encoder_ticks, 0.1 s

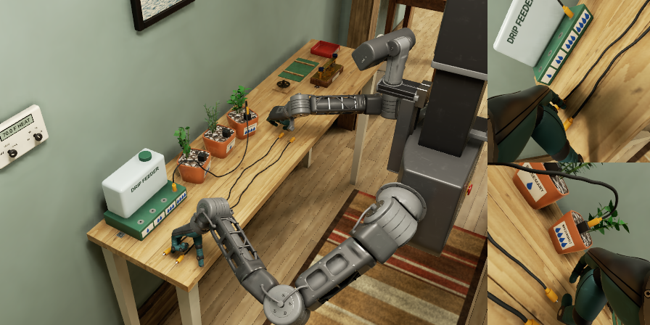R joints 58 47 -62 93 26 -77 34, 653 -337 47, 4 -44 -90, 100 0 4, 12, tips 18 28 106, 18 66 108, 7 43 74, -10 40 66. L joints 36 51 -35 99 33 -81 16, 587 390 21, -11 35 -93, -99 7 14, 72, tips 15 12 123, 15 -106 123, 7 -43 74, -10 -40 66. Torso joints 304. Base. Camera -135 1182 1239, 42 -66 -63, -85 -53 -2
2707,2584,1342,3101,2341,1168,2440,12,18,28,106,18,66,108,7,43,74,-10,40,66,2458,2623,1654,3170,2423,1126,2231,72,15,12,123,15,-106,123,7,-43,74,-10,-40,66,304,0,0,2048

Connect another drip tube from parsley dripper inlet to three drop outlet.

2706,2584,1342,3102,2341,1168,2441,12,18,27,107,18,66,108,7,43,73,-10,40,65,2473,2608,1648,3150,2416,1126,2224,71,15,12,123,15,-106,123,7,-43,74,-10,-40,66,305,0,0,2048
